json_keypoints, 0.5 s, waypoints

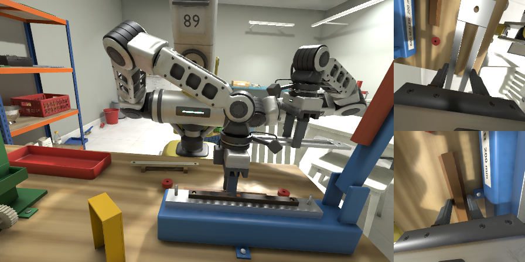R 353 107 18, 0 1 -100, 100 0 0, 36. L 249 281 126, 0 0 -100, -100 -1 0, 49. Base. Camera 742 23 295, -95 -1 -32, -3 100 7
{"right": {"points": [352.8, 105.9, 137.5, 324.5, 107.1, 17.6, 380.5, 107.1, 17.4]}, "left": {"points": [249.0, 281.0, 246.0, 214.2, 280.3, 126.0, 283.6, 280.8, 125.9]}, "base": [0.0, 0.0, 0.000]}

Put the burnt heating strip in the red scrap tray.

{"right": {"points": [356.9, 105.8, 219.9, 328.6, 106.7, 99.9, 384.7, 107.3, 99.8]}, "left": {"points": [248.9, 280.7, 247.3, 219.1, 280.2, 127.3, 278.4, 280.7, 127.2]}, "base": [-0.5, -0.1, 0.000]}
